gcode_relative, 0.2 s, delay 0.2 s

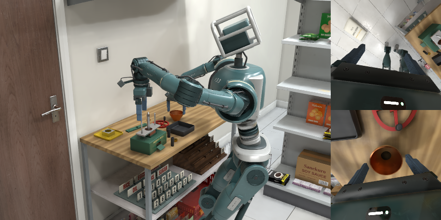R 359 -546 66, 0 0 -100, 91 -40 0, 104. L 442 237 354, 0 0 -100, 0 -100 0, 110. Base. Camera 181 1635 904, 11 -93 -35, -99 -11 0

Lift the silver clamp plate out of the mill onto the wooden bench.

T1 G91 G1 X12.4 Y38.7 Z25.2
